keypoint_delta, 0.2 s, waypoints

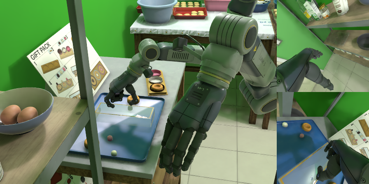R -86 667 1051, 1 100 0, -98 1 -20, 34, tips 15 13 110, 15 81 111, 6 43 74, -10 40 66, -22 39 60. L 75 424 507, 0 100 0, 70 0 71, 96, tips 15 12 123, 21 -106 124, 4 -106 125, -13 -107 122, -28 -104 102. Base. Camera 726, -2 50 87, 100 4 0

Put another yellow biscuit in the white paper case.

R445499415503501500494500499t500500500i500500501m500500500r500500500l501500499 L500500500502499500500500502 B501500500
